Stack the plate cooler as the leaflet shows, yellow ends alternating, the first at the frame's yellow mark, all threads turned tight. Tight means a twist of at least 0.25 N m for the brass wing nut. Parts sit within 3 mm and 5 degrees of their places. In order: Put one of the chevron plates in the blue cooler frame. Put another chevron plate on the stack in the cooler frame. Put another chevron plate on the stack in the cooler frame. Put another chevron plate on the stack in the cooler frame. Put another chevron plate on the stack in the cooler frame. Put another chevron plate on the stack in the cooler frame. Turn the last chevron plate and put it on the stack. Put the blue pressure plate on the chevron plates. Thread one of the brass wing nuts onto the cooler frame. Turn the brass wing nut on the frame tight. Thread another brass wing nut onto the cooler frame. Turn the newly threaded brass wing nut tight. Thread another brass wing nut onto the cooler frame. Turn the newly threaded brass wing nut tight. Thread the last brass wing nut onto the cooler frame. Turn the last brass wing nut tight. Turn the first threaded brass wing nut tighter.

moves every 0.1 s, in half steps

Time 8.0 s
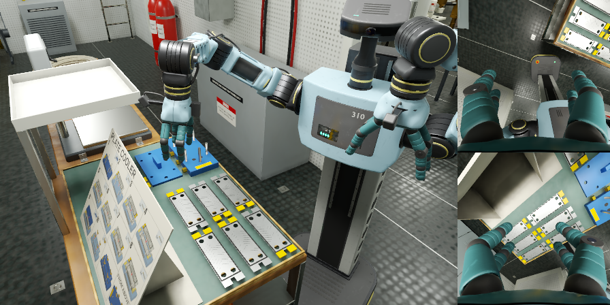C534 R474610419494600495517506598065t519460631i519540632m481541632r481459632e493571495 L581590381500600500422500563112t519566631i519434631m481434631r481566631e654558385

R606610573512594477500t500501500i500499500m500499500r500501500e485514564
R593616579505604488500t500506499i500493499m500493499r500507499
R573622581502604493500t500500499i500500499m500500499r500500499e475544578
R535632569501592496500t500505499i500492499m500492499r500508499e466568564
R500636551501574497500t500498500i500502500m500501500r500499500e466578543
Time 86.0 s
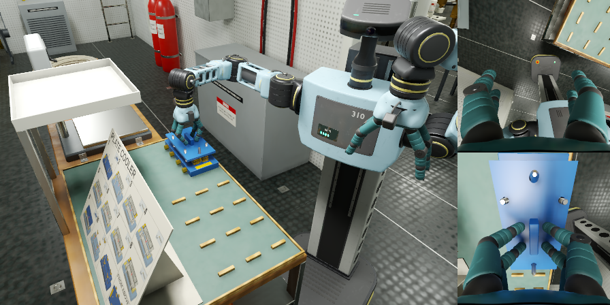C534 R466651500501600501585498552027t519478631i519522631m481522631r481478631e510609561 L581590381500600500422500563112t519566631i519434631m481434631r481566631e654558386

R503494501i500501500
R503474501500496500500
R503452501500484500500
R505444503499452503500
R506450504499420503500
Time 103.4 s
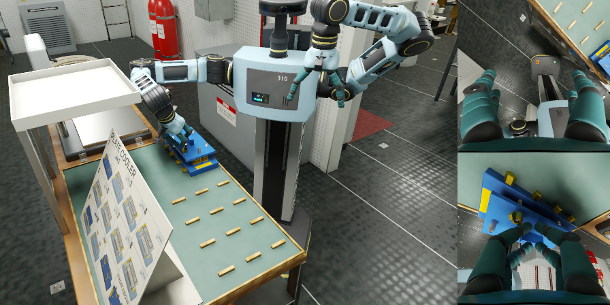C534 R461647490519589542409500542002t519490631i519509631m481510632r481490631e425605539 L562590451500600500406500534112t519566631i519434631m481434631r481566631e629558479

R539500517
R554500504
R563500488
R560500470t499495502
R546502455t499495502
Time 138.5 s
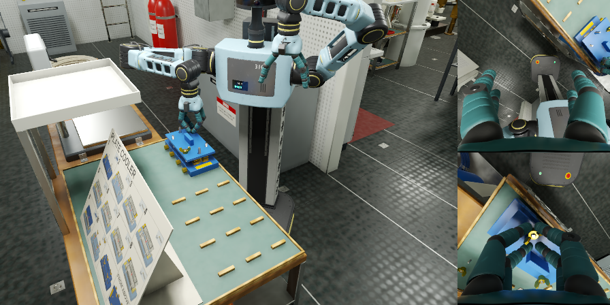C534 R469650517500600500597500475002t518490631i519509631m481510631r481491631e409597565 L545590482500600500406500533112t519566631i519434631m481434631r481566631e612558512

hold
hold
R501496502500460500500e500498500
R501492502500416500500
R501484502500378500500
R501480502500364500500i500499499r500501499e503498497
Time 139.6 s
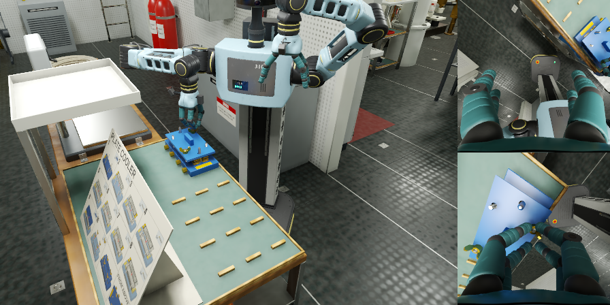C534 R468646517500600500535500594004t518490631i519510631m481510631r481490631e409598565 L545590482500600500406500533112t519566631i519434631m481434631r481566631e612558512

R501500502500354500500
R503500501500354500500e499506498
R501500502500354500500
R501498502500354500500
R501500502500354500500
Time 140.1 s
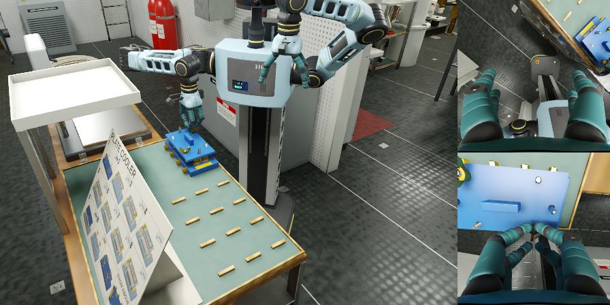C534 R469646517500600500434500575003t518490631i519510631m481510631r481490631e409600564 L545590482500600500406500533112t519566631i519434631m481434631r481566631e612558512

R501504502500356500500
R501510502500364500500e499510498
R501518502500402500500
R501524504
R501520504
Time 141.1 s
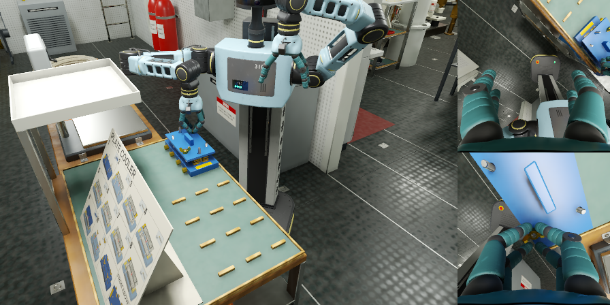C534 R469651517500600500400500498003t518490631i519510631m481510631r481490631e409603564 L545590482500600500406500533112t519566631i519434631m481434631r481566631e612558512

R501498502500522500500
R501498502500528500500
R501500502500526500500
R501500502500524500500
R501500502500524500500
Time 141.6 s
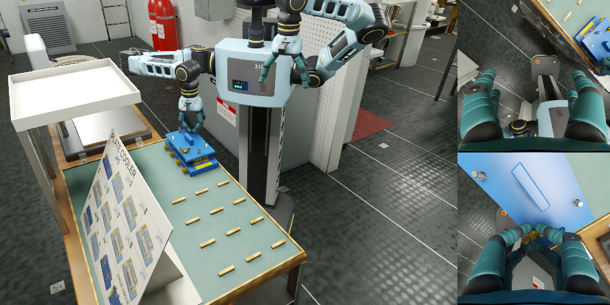C534 R468651517500600500401500516003t518490631i519510631m481510631r481490631e409603564 L545590482500600500406500533112t519566631i519434631m481434631r481566631e612558512

R501498502500524500500
R501498502498524501500
R501498502498522501500
R501498502500524500500
R501498502500524500500i500502501r500499501
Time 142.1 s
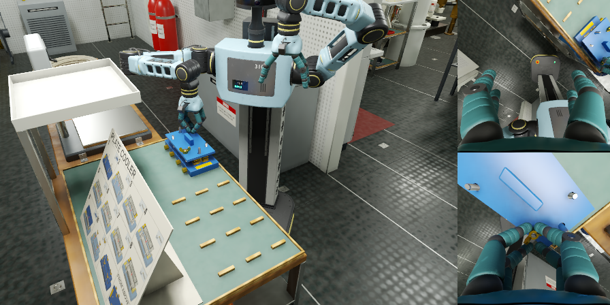C534 R468650517500600500405500532002t518490631i519508631m481510631r481491631e409603564 L545590482500600500406500533112t519566631i519434631m481434631r481566631e612558512

R501498502500524500500
R501498502500520500500r500498501
R501500502500514500500
R501500502500512500500i500502501
R501500502500510500500
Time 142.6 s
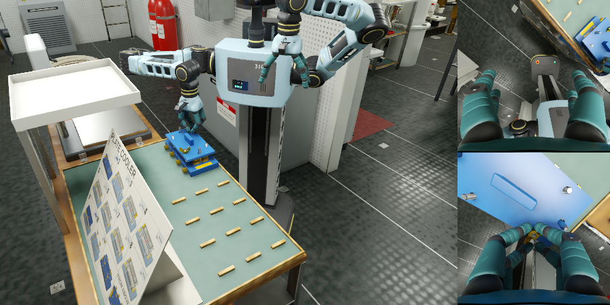C534 R469650517500600500410500544002t518490631i519509631m481510631r481491631e409603564 L545590482500600500406500533112t519566631i519434631m481434631r481566631e612558512

R501500502500510500500i500503501
R501500502500510500500r500497500
R501500502500510500500
R501500502500510500500r500497501
R501498502500510500500r500497501
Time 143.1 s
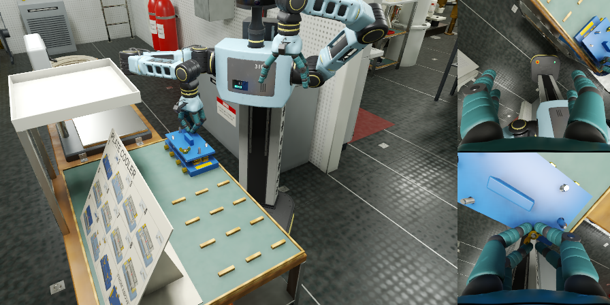C534 R468651517500600500413500548002t518490631i519508631m481510631r481491631e409603564 L545590482500600500406500533112t519566631i519434631m481434631r481566631e612558512

R503498501500508500500i500504501
R503498501498510501500r500497501
R501500502498510501500
R501498502500516500500i500504501r500496501
R501498502500520500500
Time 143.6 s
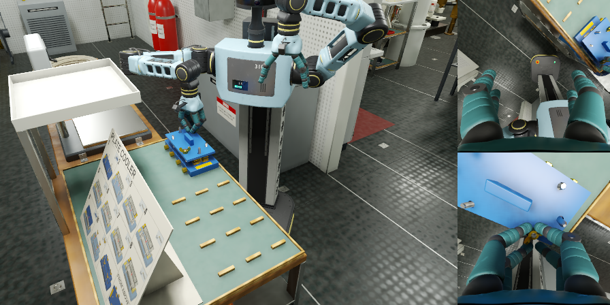C534 R468650517500600500416500554002t518490631i519509631m481510631r481491631e409603564 L545590482500600500406500533112t519566631i519434631m481434631r481566631e612558512

R501498502500524500500
R501498502500524500500i500505501e502492499
R501498502500524500500i500505502r500495502
R501498502500526500500
R501498502500526500500
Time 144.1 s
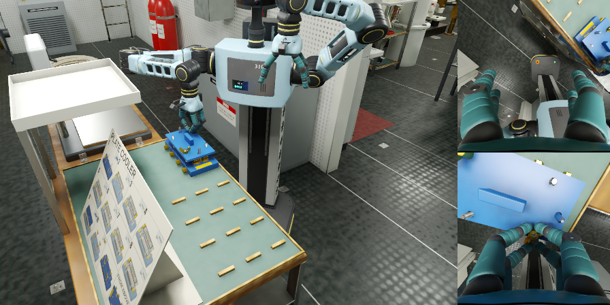C534 R468650517500600500426500567002t518490631i519509631m481510631r481491631e409602564 L545590482500600500406500533112t519566631i519434631m481434631r481566631e612558512

R501500502500526500500
R501500502500526500500i500506502
R501500502500498500500r500494502
R501500502500492500500i500508502r500493502
hold
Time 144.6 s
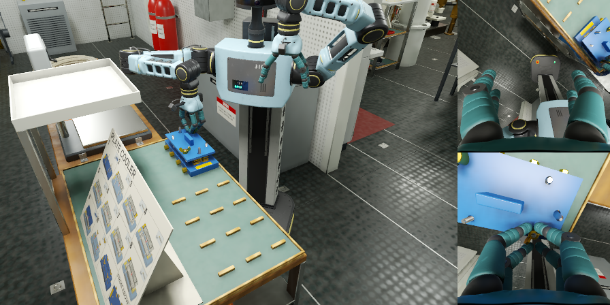C534 R468650517500600500430500571002t518490631i519508631m481510631r481492631e409602564 L545590482500600500406500533112t519566631i519434631m481434631r481566631e612558512

Ri500508502r500493502
hold
R501498502500498500500t500495500i500514502m500505500r500486502
R501494502500474500500i500515502r500485501
R501486502500452500500i500517502r500484501
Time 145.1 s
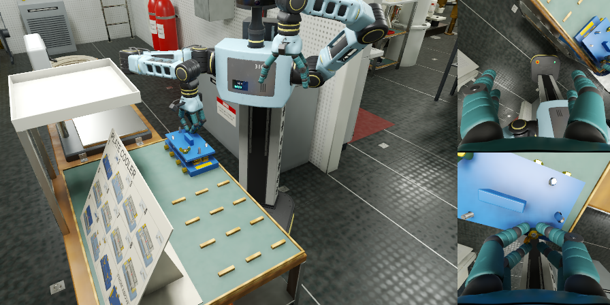C534 R468650517500600500423500563011t518486631i519514631m481513631r481487631e409602564 L545590482500600500406500533112t519566631i519434631m481434631r481566631e612558512

R501476502500446500500i500515502r500485502
R497466503500456500500r500492501
R484454501500472500500i500496500m500501500r500504500
R463448502500482500500i500492499r500508499
R422456498500474500500i500491499
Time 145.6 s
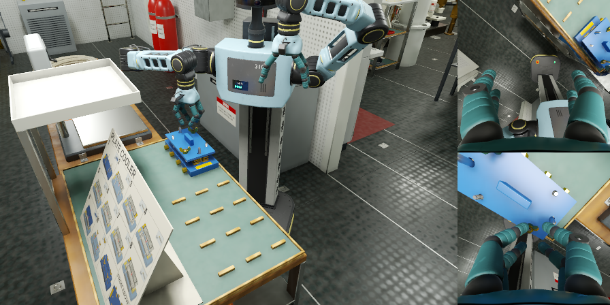C534 R466643517500600500409500542019t518485631i519521632m481515631r481480632e408600566 L545590482500600500406500533112t519566631i519434631m481434631r481566631e612558512

R387478495500460500500
R368514488500444500500
R366548483501436502500
R372576476499432503500r500501500e492524553
R379588470499430503500
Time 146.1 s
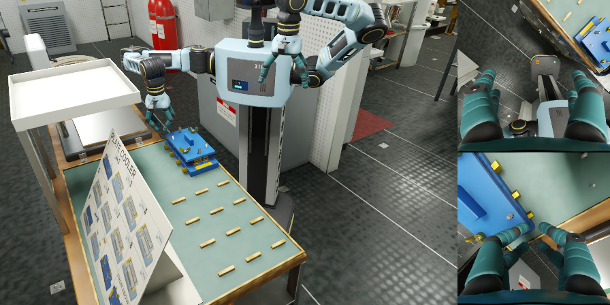C534 R440646514501600501400501504014t518485631i519515631m481515631r481484631e405605580 L545590482500600500406500533112t519566631i519434631m481434631r481566631e612558512

R379586464499430503500
R375576459499430503500
R369556452499434503500
R365532447497442503500
R369508446497460503500
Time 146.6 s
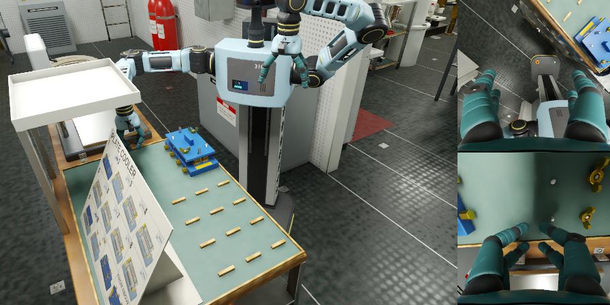C534 R410661503501600501412502453014t518485631i519515631m481515631r481485631e405609580 L545590482500600500406500533112t519566631i519434631m481434631r481566631e612558512

R382494448497476503500
R406488457
R430490466
R453494478
R470500485
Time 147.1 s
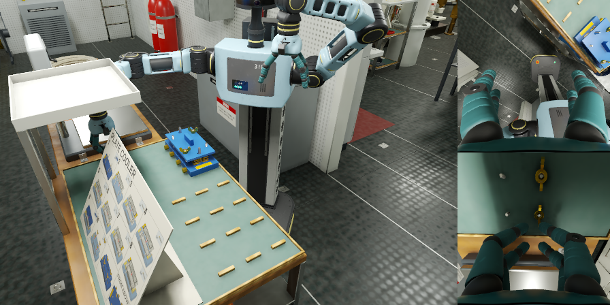C534 R393659496501600500415501447014t518485631i519515631m481515631r481485631e406608571 L545590482500600500406500533112t519566631i519434631m481434631r481566631e612558512

R485500492
hold
hold
hold
R515504480501496502500
R524512463501492502500
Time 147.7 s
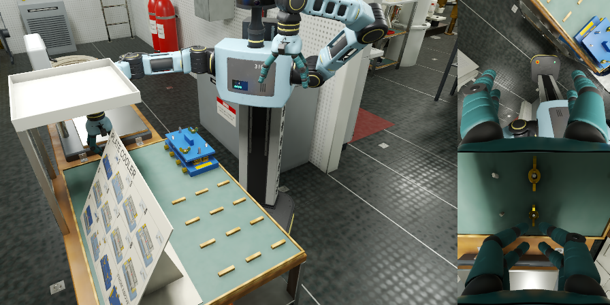C534 R391660494500600500416500446014t518485631i519515631m481515631r481485631e407608569 L545590482500600500406500533112t519566631i519434631m481434631r481566631e612558512

R524524463
R514530479
R506526494
R503518501
hold
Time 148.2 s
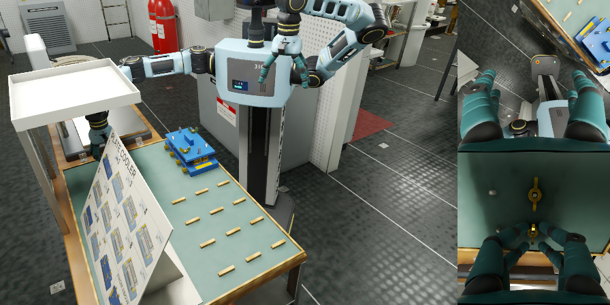C534 R394665489499600500417500444014t518485631i519515631m481515631r481485631e408610564 L545590482500600500406500533112t519566631i519434631m481434631r481566631e612558512

hold
hold
hold
hold
Rt500504500i500494500m500496500r500505500
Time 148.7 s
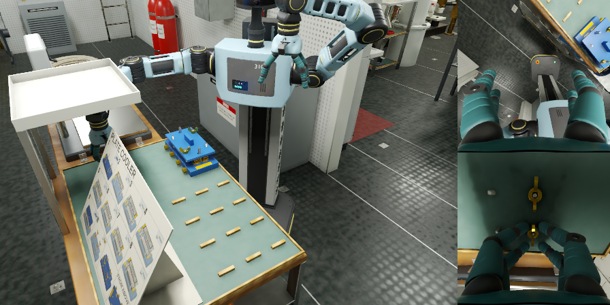C534 R394666489499600500417500444014t518485631i519515631m481515631r481485631e408610564 L545590482500600500406500533112t519566631i519434631m481434631r481566631e612558512

hold
Rt500504500i500494500m500496500r500505500
Rt500505500i500494500m500496500r500505500
Ri500494500m500496500r500505500
Rm500496500r500505500
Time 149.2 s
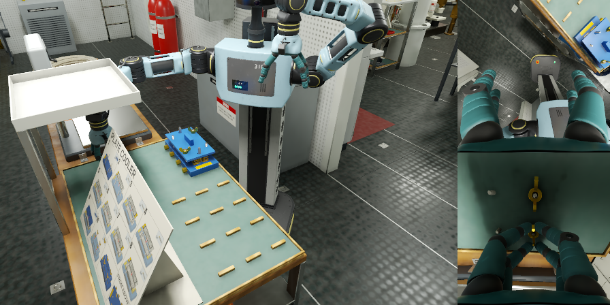C534 R394666489499600500417500444001t518491631i519508632m481510631r481492631e408610564 L545590482500600500406500533112t519566631i519434631m481434631r481566631e612558512

Rt500499500i500499499m500495500r500501500
Rt500505498i500493497m500495498r500505498
Rt500509496i500487493m500489495r500511494
Rr500512494
R503496503i500487494
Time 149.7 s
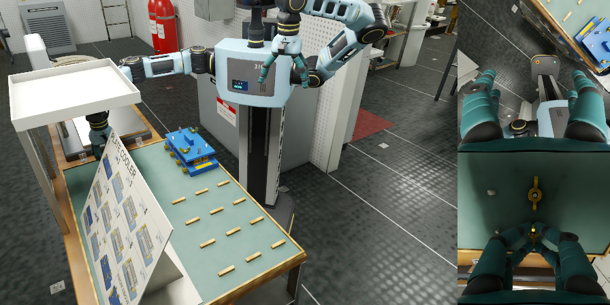C534 R394666489499600500417500444000t518492631i519507631m481508631r481493631e408610564 L545590482500600500406500533112t519566631i519434631m481434631r481566631e612558512

R514478510m500491495
R532464521
R571468544
R608484568500496500500
R634490581501478497500t500509496i500485493m500488495r500513494e485494570 Le497500499
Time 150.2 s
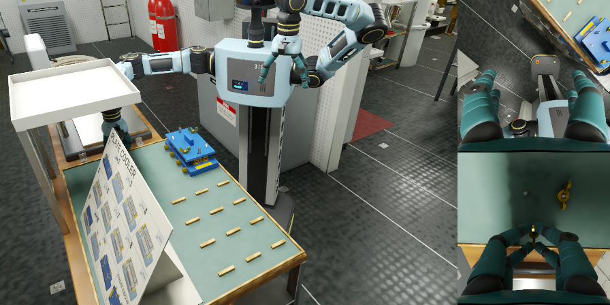C534 R406661496498600499418498443000t518492631i519507631m481508630r481493631e406609572 L545590482500600500406500533112t519566631i519434631m481434631r481566631e612558512

R642484582501452497500t500510495i500484492m500487494r500514493e490492558
R641458564503418497500t500511495i500483491m500486493r500515492e495486531
R634430545504392499500e501478497
R625410522504382499500e506476467
R616408508504386499500r500514493e510472448
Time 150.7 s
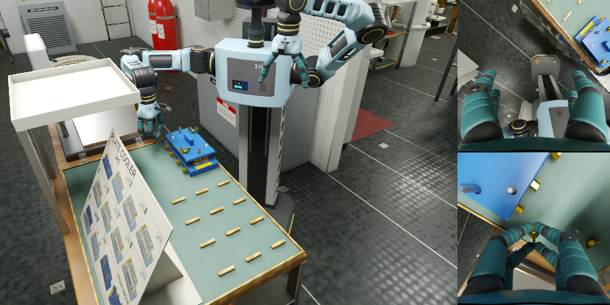C534 R435649507498600499470499405000t518492631i519507631m481508630r481494630e405606578 L545590482500600500406500533112t519566631i519434631m481434631r481566631e612558512

R602434503503412497500
R585466502503444497500
R562490503501472497500
R543500503
R524500503t500507497i500488495m500491496r500509496
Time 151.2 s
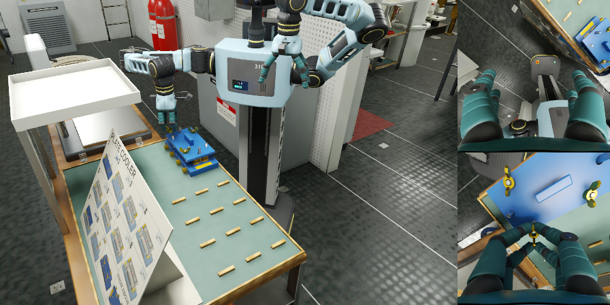C534 R449643507499600500503500400000t518492631i519507631m481508630r481494630e407603569 L545590482500600500406500533112t519566631i519434631m481434631r481566631e612558512

R513500502
hold
Ri500487494
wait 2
R500506500500478500500
R498512501500454500500
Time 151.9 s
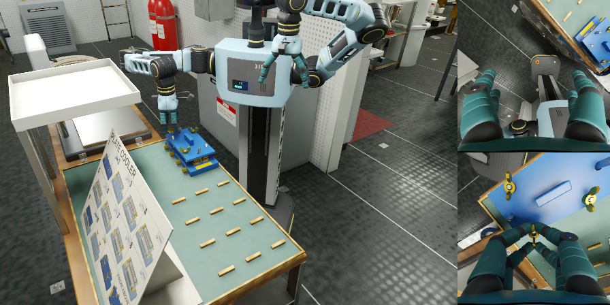C534 R450644507500600500506500400000t518492631i519507632m481508630r481493631e407603568 L545590482500600500406500533112t519566631i519434631m481434631r481566631e612558512

R498514501500444500500
R500514500500448500500t500509496i500486493m500489495r500511495
R503514501500466500500t500510496i500484492m500487494r500513494
R503514501t500511495i500483491m500486493r500514493
R501514502t500509496i500485492m500488494r500512494
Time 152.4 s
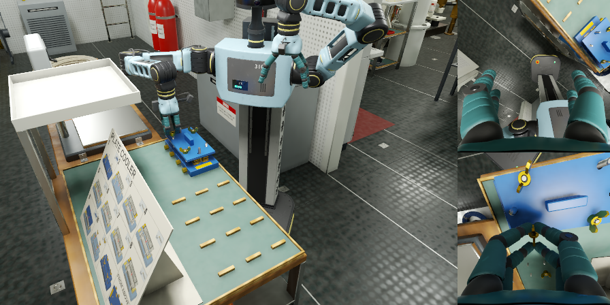C534 R450647507500600500536500407000t518492631i519507631m481508630r481493631e407605568 L545590482500600500406500533112t519566631i519434631m481434631r481566631e612558512

R501512502t500507497i500488494m500491496r500509496
R501510502
R501506502
R501504502
hold
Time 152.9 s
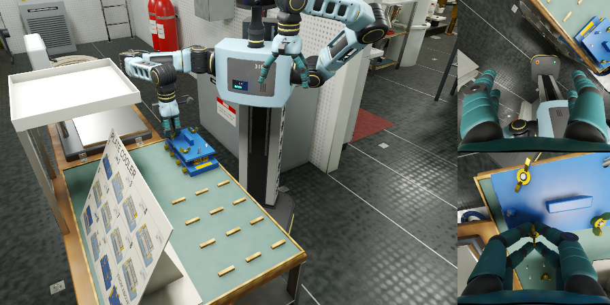C534 R450649506500600500537500407000t518492631i519507631m481508631r481493631e407606569 L545590482500600500406500533112t519566631i519434631m481434631r481566631e612558512

hold
R501500504499548503500
R500500506499596503500t500508496i500486493m500488494r500511494e501492502
R500500506498632501500t500510496i500484493m500486494r500512494
R502500506500642500500t500511495i500483491m500485492r500514493
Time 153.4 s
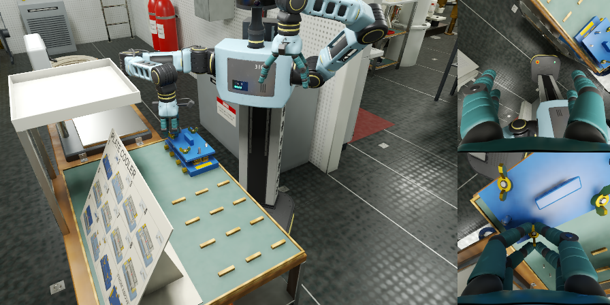C534 R450650507499600500505500400000t518492631i519507631m481509631r481494630e407605569 L545590482500600500406500533112t519566631i519434631m481434631r481566631e612558512

R502500506500646500500
R504500505500646500500
R504500505498648501500m500485493e500496500
R504500505498648501500
R505500503498646501500
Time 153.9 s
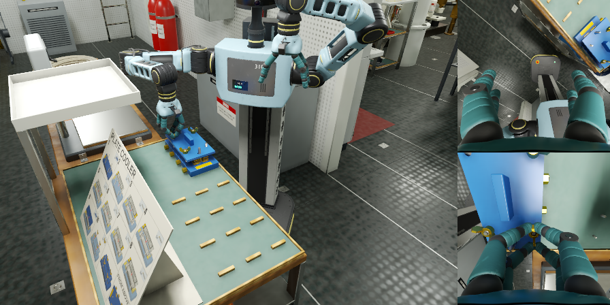C534 R450650507500600500409500459000t518492631i519506631m481508630r481494630e407604569 L545590482500600500406500533112t519566631i519434631m481434631r481566631e612558512

R505500503500638500500
R503498501500598500500e501494497
R503498501500552500500
hold
R501500502t500507497i500488495m500490496r500508496
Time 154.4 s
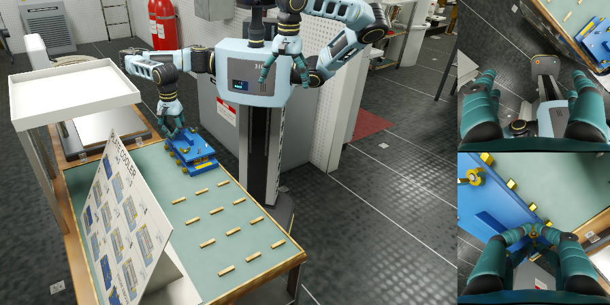C534 R451650507500600500402500522000t518492631i519506631m481508630r481494630e407604569 L545590482500600500406500533112t519566631i519434631m481434631r481566631e612558512

hold
Rm500490495
R501498502t500504499i500494498m500495498r500505498
R501498502500496500500t500501500i500500499m500500499r500501500
R501496502t500498500i500502500m500502500r500498500
R501496502500496500500m500502500
R501486502500496500500i500501500
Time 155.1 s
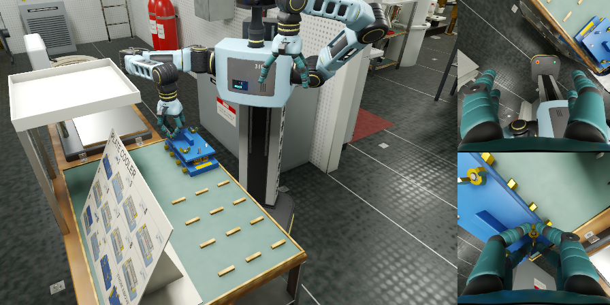C534 R451649508500600500402500520003t518490631i519509632m481510631r481491631e407604569 L545590482500600500406500533112t519566631i519434631m481434631r481566631e612558512

R501470502500494500500
R501464502m500499500
Ri500501500m500499500r500499500
R503488501i500502499m500500501r500498500
Rm500501500
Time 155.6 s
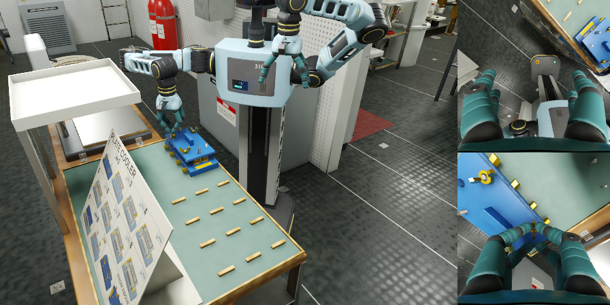C534 R451644508500600500402500518004t518489631i519510631m481510631r481491631e407602569 L545590482500600500406500533112t519566631i519434631m481434631r481566631e612558512

R501498502t500499500m500501500r500498500
Ri500501500
R501498502498504501500t501500500m500499500r500500501
R503496497485534507500t500504499i500495498m500494498r500506498
R505494490468566512500t500501500i500501500m500499500r500499500
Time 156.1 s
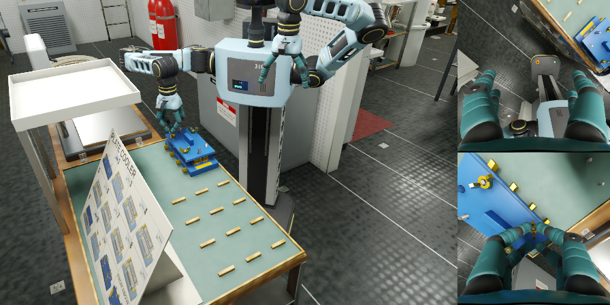C534 R451644507497600495404499528003t519491630i519509630m481509630r481491630e407602569 L545590482500600500406500533112t519566631i519434631m481434631r481566631e612558512

R508492487458590520500t500504499i500493498m500494498r500506498
R511492484456600527500t500499501i500502501m500502501r500498501
R513496483459604535500t500502499i500496499m500496499r500505499e527474434
R515504480464600537500t500499500i500502501m500502501r500498501e539466414
R509518482476570529500t500499500m500502501e536468429
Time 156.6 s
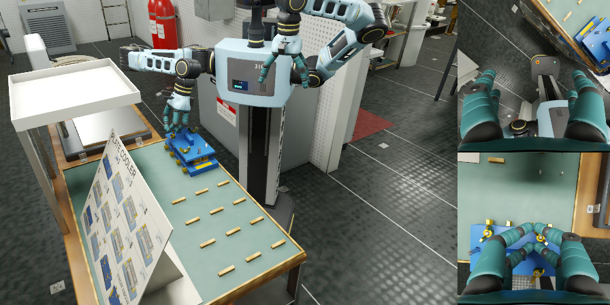C534 R452644503465591480447499585000t519492630i519508630m481508630r481492630e410598562 L545590482500600500406500533112t519566631i519434631m481434631r481566631e612558512

R504528486i500502501e522482459
R495524485496512506500t500499501
R490512482
R477504482
R465500488
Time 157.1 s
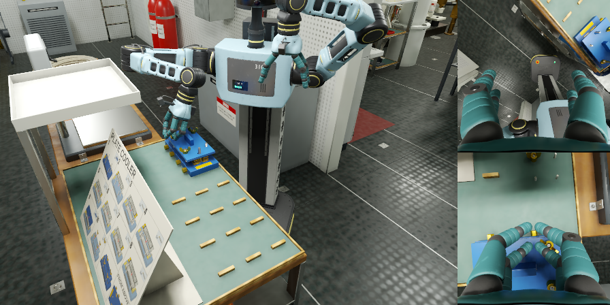C534 R451647499459589481456499590003t519490631i519509631m481509631r481491631e413596556 L545590482500600500406500533112t519566631i519434631m481434631r481566631e612558512

R456498508
R450500529
R457500548m500504501
R467502561m500506502
R486502566m500508503
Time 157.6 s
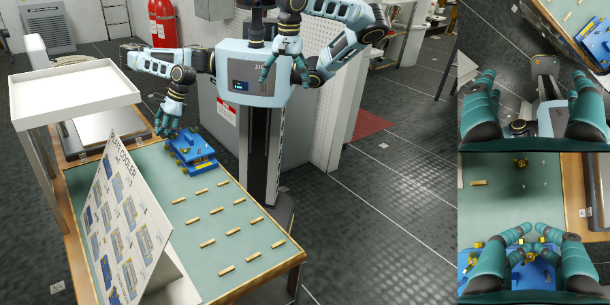C534 R442647504459589480456500590003t519490631i519509631m481507630r481490631e408598567 L545590482500600500406500533112t519566631i519434631m481434631r481566631e612558512

R507500561m500506503
R529498543m500502501
R544500526m500499500r500504499
R553500502m500498499
R555502482r500504499
